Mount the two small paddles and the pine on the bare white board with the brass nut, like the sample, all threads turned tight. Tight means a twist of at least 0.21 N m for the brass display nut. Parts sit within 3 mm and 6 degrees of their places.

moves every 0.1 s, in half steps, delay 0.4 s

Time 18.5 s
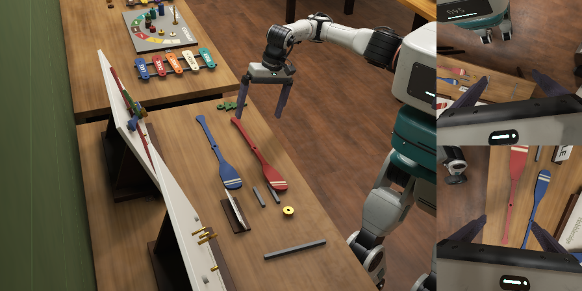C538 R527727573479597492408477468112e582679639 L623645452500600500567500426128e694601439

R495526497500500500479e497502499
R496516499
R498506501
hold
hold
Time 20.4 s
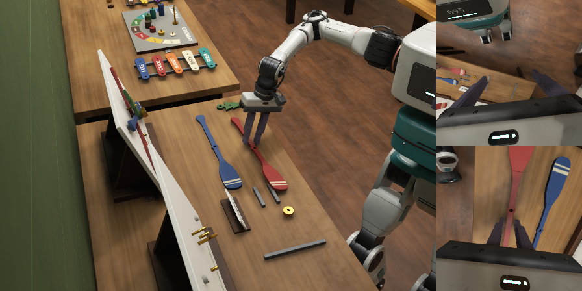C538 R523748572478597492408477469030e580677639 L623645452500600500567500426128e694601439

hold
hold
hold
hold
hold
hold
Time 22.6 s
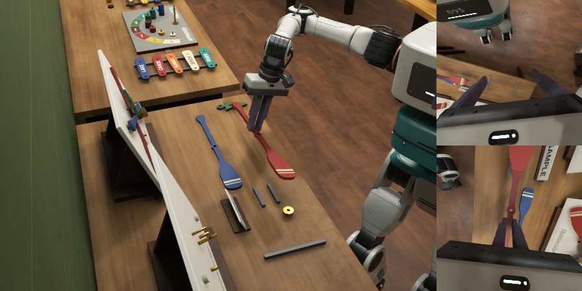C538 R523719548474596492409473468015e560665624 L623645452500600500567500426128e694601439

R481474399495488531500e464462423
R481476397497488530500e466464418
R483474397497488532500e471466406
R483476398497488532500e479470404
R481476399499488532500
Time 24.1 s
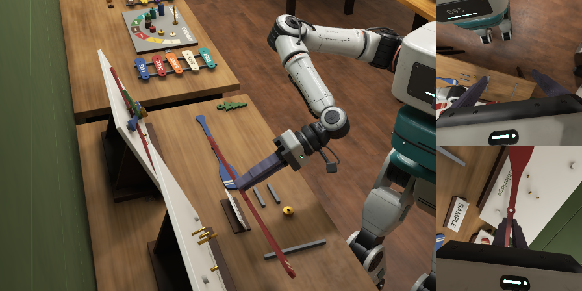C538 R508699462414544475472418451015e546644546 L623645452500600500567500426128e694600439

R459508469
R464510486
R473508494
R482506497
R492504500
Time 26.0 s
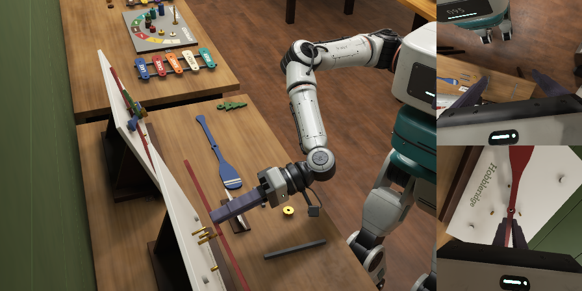C538 R493701442410533473484415450015e551652531 L623645452500600500567500426128e694601439

R491502497
R491504497
R491504497
R491504499
R493504498
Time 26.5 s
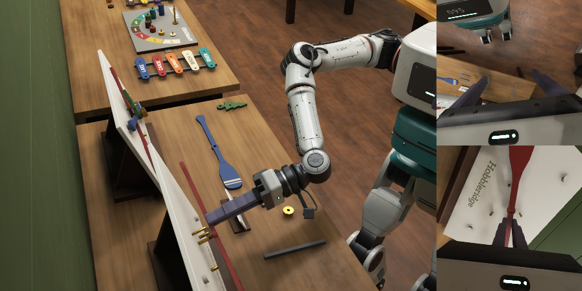C538 R490702442410533473484415450015e551653530 L623645452500600500567500426128e694601439

R491502497
R491502497
R491504497
R491504497
R491504497
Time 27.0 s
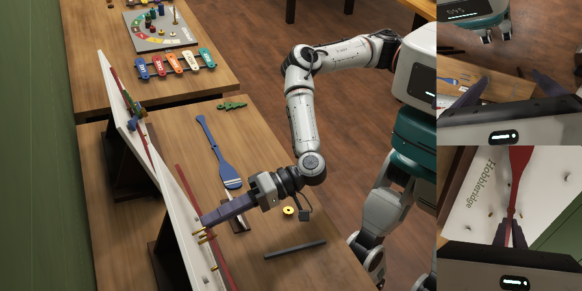C538 R488703441410533473484415450015e551655529 L623645452500600500567500426128e694601439

R491504497
R491502499
R493502498
R492502496502498499500
R492502496
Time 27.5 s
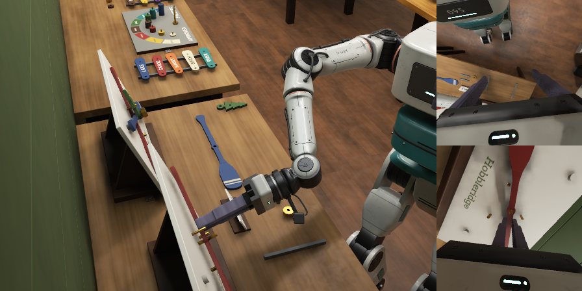C538 R485704440410533473484415450015e552656528 L623645452500600500567500426128e694601439

R493502498503500501500
R496502499503500501512
R497500499
hold
hold
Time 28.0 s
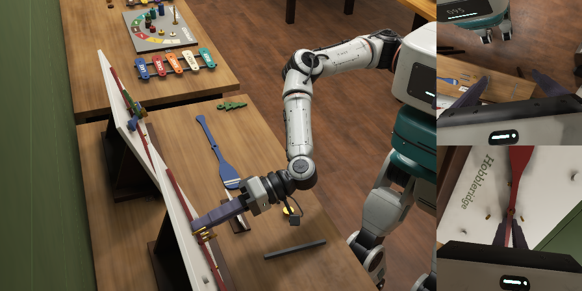C538 R483705439410534473484416448015e552657528 L623645452500600500567500426128e694601439

hold
R500500500
hold
hold
R507498502
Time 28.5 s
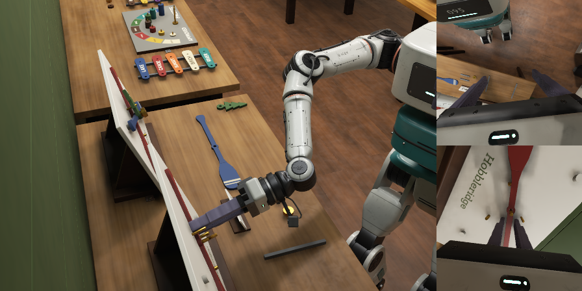C538 R482705439410534473484416448027e552657527 L623645452500600500567500426128e694601439

R518494505
R532486509
R544482514500500500503
R555480516497500499500
R560478519495502497505
R554482525489506493500
R547486529484510488500
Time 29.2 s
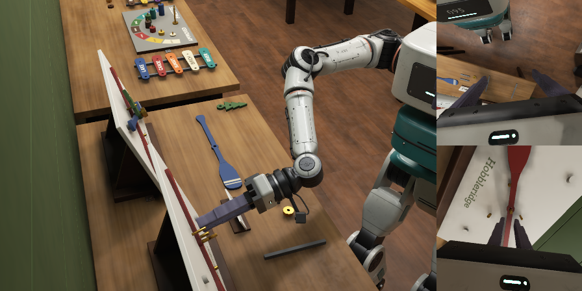C538 R489702441410534473484416448027e551654530 L623645452500600500567500426128e694601439

R533492534478512484500
R523500535475514479503
R514502538473516479500
R509504541473516479500
R507508542475516479500e485496540
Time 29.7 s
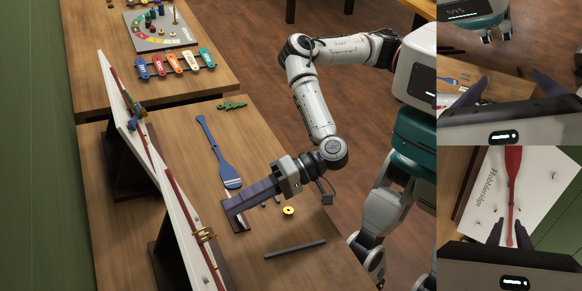C538 R503698448411538473474412460032e549649536 L623645452500600500567500426128e694601439

R503508543475518480503e487500538
R502506541475518480500
R500508542475518480500
R498508542475520480500
R498508542475520480500
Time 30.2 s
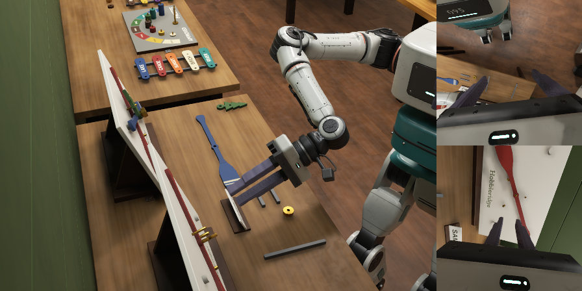C538 R506699459416549475452413489038e544649547 L623645452500600500567500426128e694601439

R498510542477520480500
R498510542478522482503
R498508542478522482500
R497508543478522482500
R497510543478522482500
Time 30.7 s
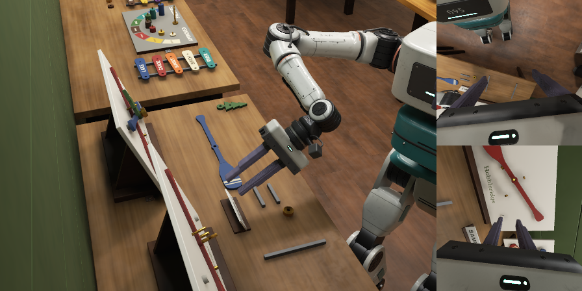C538 R506701471422559477437425519038e541652559 L623645452500600500567500426128e694601439

R496510541480524481500
R496510541480524481500
R496510541480524481500
R497510543480526481500
R496508541482526483500
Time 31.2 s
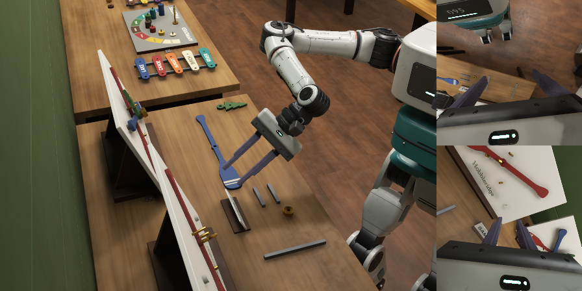C538 R505704483429568480433444548041e539655571 L623645452500600500567500426128e694601439

R496510541482526483500e504502534
R496512541482526483500
R497510543482526483500
R497510543484528482500
R494510542484530482500
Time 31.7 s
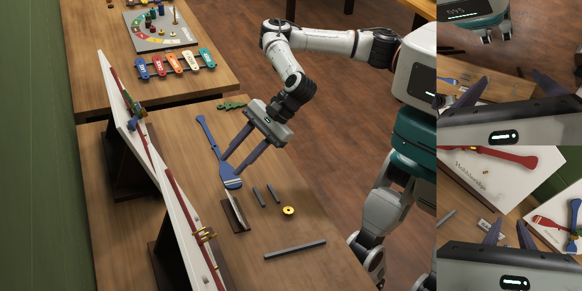C538 R504706495437576482440467573041e540658582 L623645452500600500567500426128e694601439

R494510542485530484500
R496510541485528484500
R496510541486528483500
R494512542486530483500
R494512542486530483500
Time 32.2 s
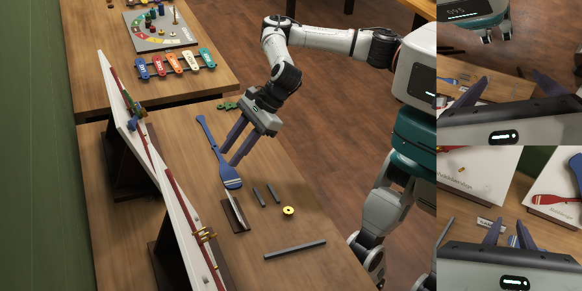C538 R502709507446583485459490591041e542660592 L623645452500600500567500426128e694601439

R494510542489530485500
R496510541489532485500
R496512541489532485500
R496512541491532484500
R494512542491532484500
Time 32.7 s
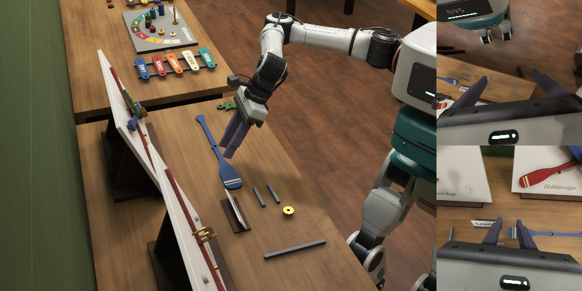C538 R501712518456589487486507599041e544662600 L623645452500600500567500426128e694601439

R493512540491532486500
R496512541491532486500
R496512541493532485500
R496512541493534485500
R496514541496534487500
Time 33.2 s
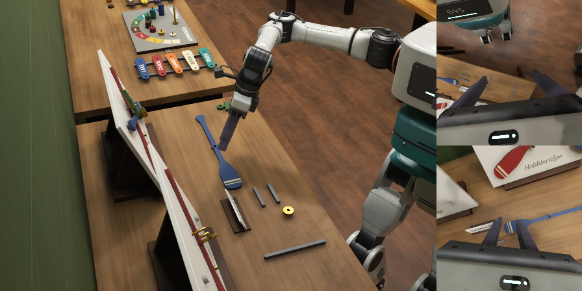C538 R499716530466594491519517597041e547663606 L623645452500600500567500426128e694601439

R493514540496534487500
R493514540496534487500
R495516539496534487500
R497516539496534487500
R497518539498534488500
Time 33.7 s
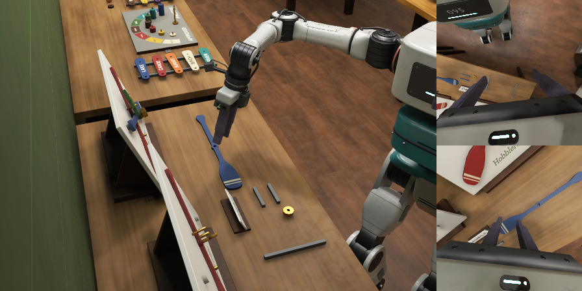C538 R498719540476597494548517586041e549664610 L623645452500600500567500426128e694601439

R495520537500534487500
R494522535500534487500
R496524535500534487500
R499528530501534489500
R499532525501534489500e499498498 Le500500500
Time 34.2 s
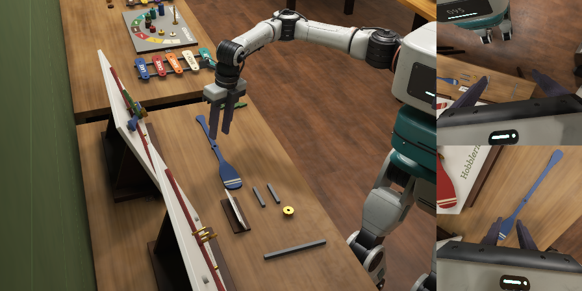C538 R497724552488599497578511562041e551665613 L623645452500600500567500426128e694601439

R500536519501528491500
R499534511502520493500
R499524504
R498508501500502500500
hold
